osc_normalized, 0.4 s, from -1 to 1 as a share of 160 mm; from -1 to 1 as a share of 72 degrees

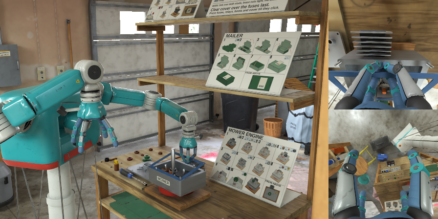R 388 -326 443, 0 1 -100, 0 100 1, 126, tips 0 -73 123, 72 0 123, 0 72 123, -72 0 123. L 516 320 156, -2 1 -100, 97 25 -2, 0, tips 0 6 124, 7 0 125, 0 -7 125, -7 0 124. Base. Camera 906 -1187 751, -31 93 -21, 95 32 -2

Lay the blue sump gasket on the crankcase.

[0.000, 0.000, 0.000, 0.000, 0.000, 0.000, -1.00, 0.000, 0.000, 0.000, 0.000, 0.000, 0.000, 0.000, 0.000, 0.000, 0.000, 0.000, 0.000, 0.008, 0.014, -0.045, -0.006, -0.007, 0.000, 1.00, 0.000, 0.000, 0.000, 0.000, 0.000, 0.000, 0.000, 0.000, 0.000, 0.000, 0.000, 0.000, 0.000, 0.000, 0.000]
